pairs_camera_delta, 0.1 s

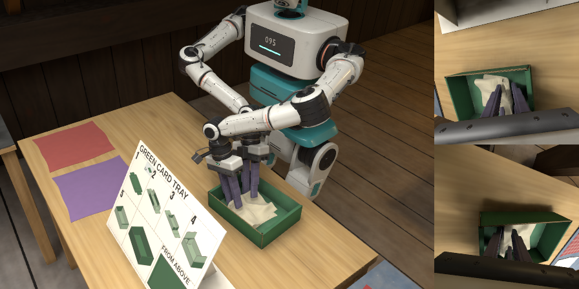R 108 158 1286, 1 98 19, 62 14 -78, 28. L 56 186 1251, 23 91 35, -62 -14 77, 28. Base. Camera 920, 0 -81 -59

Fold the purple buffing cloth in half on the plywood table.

R: position x=+0 y=-4 z=-1 rotation rx=+0.1 ry=+0.0 rz=+0.0 | L: position x=+0 y=-4 z=-1
